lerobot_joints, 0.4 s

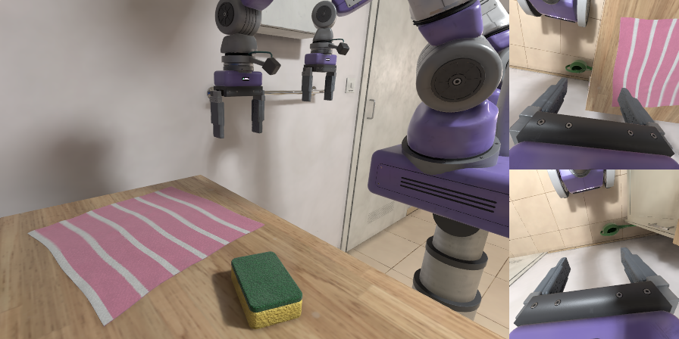R joints -40 36 -12 95 -12 60 37, 428 30 1127, 0 0 -100, 0 100 0, 94. L joints 24 12 -3 114 -23 47 -12, 355 384 1070, 0 0 -100, 0 100 0, 94. Torso joints 318. Camera -154 749 1178, 74 -60 -31, -63 -78 1
{"right_j1.pos": -40.0, "right_j2.pos": 36.4, "right_j3.pos": -11.9, "right_j4.pos": 94.5, "right_j5.pos": -11.9, "right_j6.pos": 60.4, "right_j7.pos": 36.7, "right_grip.pos": 100, "left_j1.pos": 23.8, "left_j2.pos": 12.2, "left_j3.pos": -3.5, "left_j4.pos": 113.5, "left_j5.pos": -23.3, "left_j6.pos": 47.4, "left_j7.pos": -12.3, "left_grip.pos": 100, "t1.pos": 318.3}

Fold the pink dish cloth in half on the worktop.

{"right_j1.pos": -40.0, "right_j2.pos": 36.4, "right_j3.pos": -11.8, "right_j4.pos": 94.8, "right_j5.pos": -12.0, "right_j6.pos": 60.1, "right_j7.pos": 36.7, "right_grip.pos": 100, "left_j1.pos": 23.8, "left_j2.pos": 12.2, "left_j3.pos": -3.5, "left_j4.pos": 113.7, "left_j5.pos": -23.4, "left_j6.pos": 47.0, "left_j7.pos": -12.3, "left_grip.pos": 100, "t1.pos": 275.7}
